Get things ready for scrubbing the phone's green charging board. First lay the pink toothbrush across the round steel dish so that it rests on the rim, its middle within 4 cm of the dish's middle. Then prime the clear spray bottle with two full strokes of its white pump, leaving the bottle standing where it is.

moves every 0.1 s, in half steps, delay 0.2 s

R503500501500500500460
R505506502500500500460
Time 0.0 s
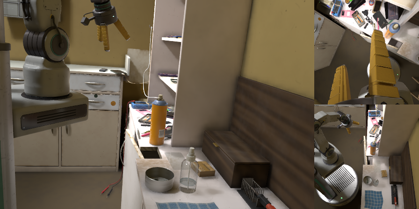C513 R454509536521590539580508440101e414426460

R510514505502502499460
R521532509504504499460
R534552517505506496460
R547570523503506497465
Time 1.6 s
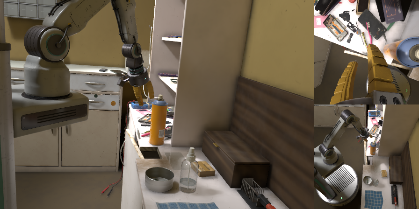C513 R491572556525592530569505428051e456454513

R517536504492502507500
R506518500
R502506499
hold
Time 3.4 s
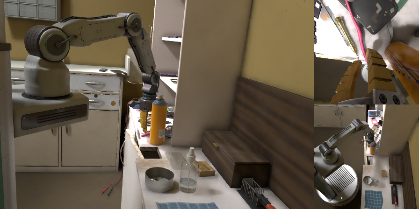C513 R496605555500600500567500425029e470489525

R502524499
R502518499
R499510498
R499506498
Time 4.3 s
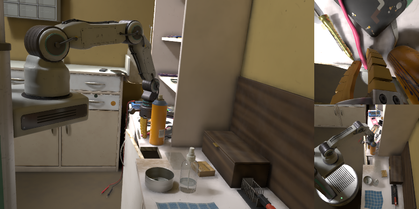C513 R496612554500600500566500425029e472496526

hold
R499506498500500500474
hold
hold
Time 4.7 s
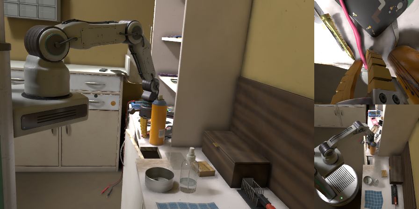C513 R496612554500600500567500425022e472496526

hold
hold
hold
hold
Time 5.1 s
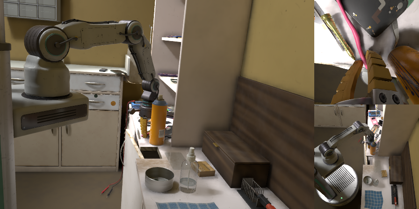C513 R496612554500600500567500425019e471496526

hold
hold
R500506496
R500502496
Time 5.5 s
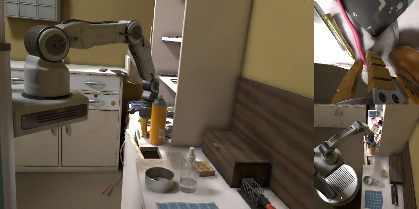C513 R496612554500600500567500425016e471496526

R499494498
R498484501
R497470503502498499500
R495462508503498497500
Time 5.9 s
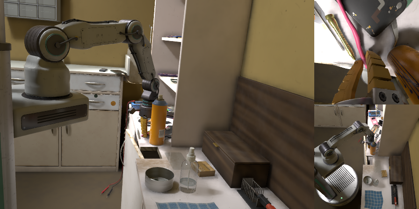C513 R496611554500600500567500425016e471496526

R492458512507498495500
R492462512508496493500
R495472508507496495500
R498486505
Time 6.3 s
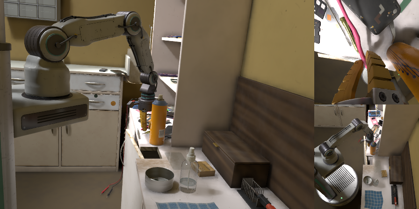C513 R495603556503600504568501426016e469488526

R501494502502500499500
hold
R499500498
hold
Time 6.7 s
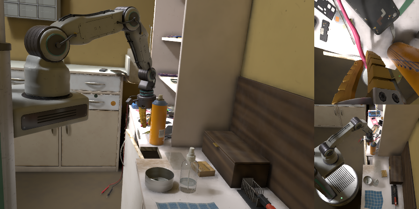C513 R494600557505600506569501427016e468484526

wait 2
R497494497503496497500
R491490493506488493500
R482486486508478488500
R474486478513468482500
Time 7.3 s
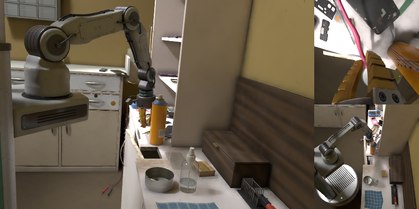C513 R494600557506600507570501428016e467483525

R473488463515458477500
R476490447513452472500
R486490428509452469500
R497490413504454466500
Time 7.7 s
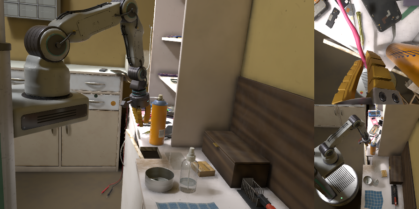C513 R489597552516597519585497447016e465475523

R510490402498458467500
R522490393491466469500
R531490390486474473500
R535490390483482479500
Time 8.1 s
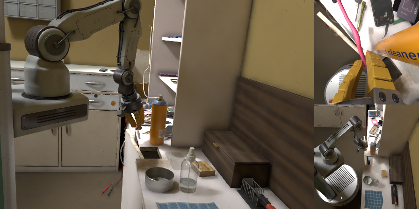C513 R487595534531590530594475478016e470473517

R537490390483488483500
R538490387480494486500
R538492387479498491500
R538490387479500495500
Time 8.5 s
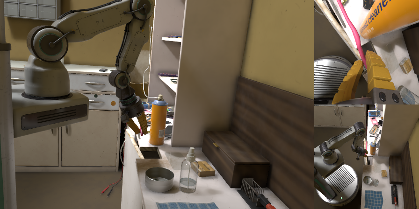C513 R493592511541588525591458497016e482474504

R536490386480502499500
R532490387481504501500
R529490386482506505500
R529490384484506508500
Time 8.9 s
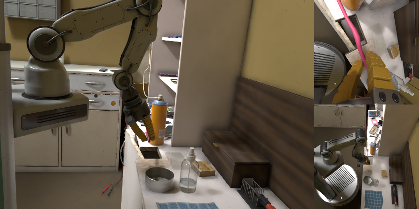C513 R501590487545589512589454504016e489472484

R527490385485508510500
R522490384488510513500
R521492385491510516500
R519494388494510517500
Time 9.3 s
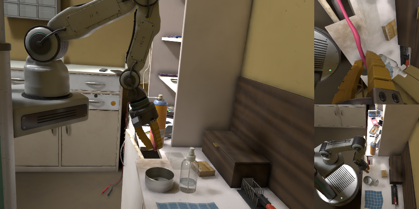C513 R507588463540591500591460506015e488466463

R517498397496510517500
R515500415499510515500
R510506443501508513500
R504508466501504508500
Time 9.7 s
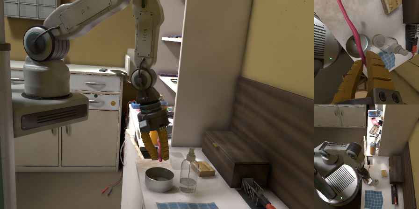C513 R511587440528596493596472500015e484463447

R503506484
hold
hold
hold
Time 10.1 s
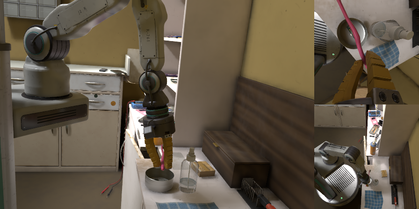C513 R513588431522597493598478497015e483465441

hold
hold
hold
R501500504
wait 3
R498510505502500506500
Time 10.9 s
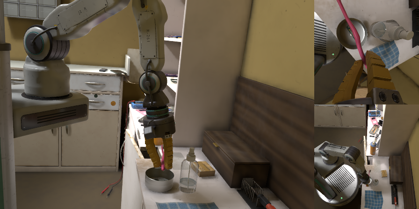C513 R513588431522597493597478497015e483465441

R496524506504500511500
R496538506506498517500
R496546506506498521500
R498540505506500515500
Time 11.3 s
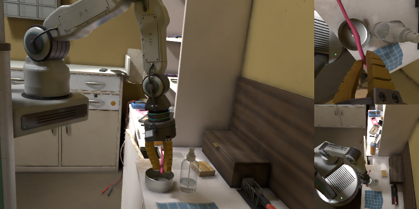C513 R512592432516599495599484496015e485467441

R500528504503500507500
R499520503
R501516502500500500528
hold
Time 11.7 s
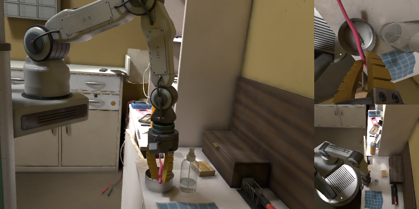C513 R512600432506600498600494497015e489475440

R500502500
hold
hold
hold
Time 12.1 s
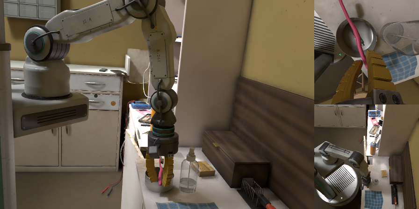C513 R512602432506600498600494497026e490477440

hold
hold
hold
hold
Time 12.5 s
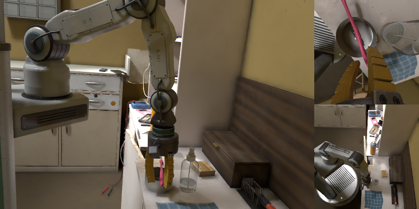C513 R512602432506600498600494497039e490477440

R499488503
R501476502
R501458502499500496500
R503442503496500491461
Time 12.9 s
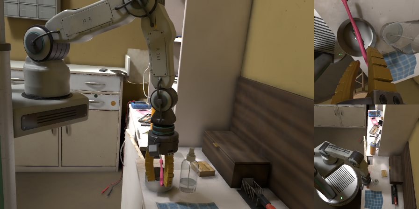C513 R512600432506600498600494497039e490476440

R511442507492502473500
R519448510487504456500
R523448517486506446500
R530440523491506448500
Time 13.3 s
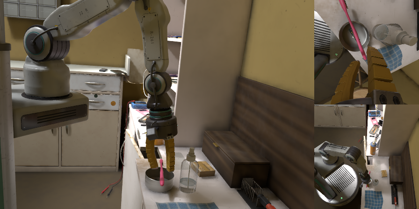C513 R514588433521598493598479496039e485466442

R546432530501508468500
R563430536509508490500
R570446531510508498500
R567468524509506496500
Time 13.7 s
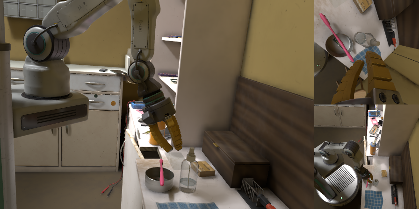C513 R522575438548587488587451492011e480458447

R552484519505504496500
R532492511504502499500
R514496508
hold
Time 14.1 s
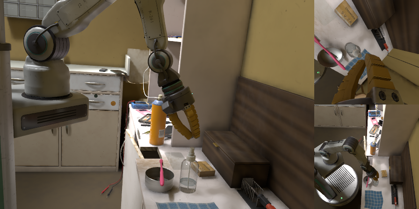C513 R534568442549587491585450486001e478454452

hold
hold
hold
R504508499
R508516499
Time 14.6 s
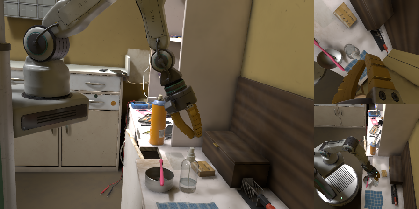C513 R535568443549587492585450485001e478454453

R510524498
R512530498500502500500
R507532497
R504530499
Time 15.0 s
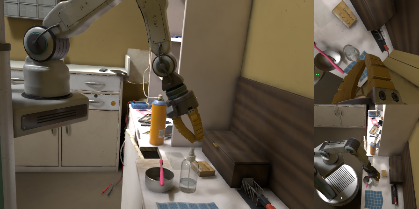C513 R537572443549587491585450485001e481457453

R500528500
R498534501
R499536503
R497536503
